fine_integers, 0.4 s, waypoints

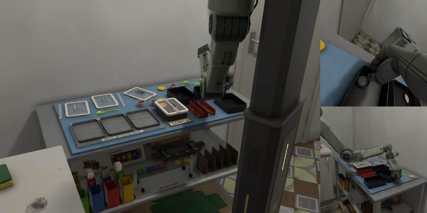R 372 -571 863, 0 0 -100, -58 -82 0, 14, tips 20 40 149, 31 72 150, 8 73 150, -14 49 80. Base. Camera -414 986 1599, 55 -70 -45, -78 -62 1
37190,-57060,86264,-29927,9469,-14,1435,2000,3952,14890,3081,7250,15041,806,7343,15001,-1361,4869,8014,0,0,0

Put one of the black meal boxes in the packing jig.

37186,-57059,86281,-29926,9473,-16,0,1959,4797,14894,3088,6185,15053,806,6408,15008,-1361,4868,8024,3,0,0
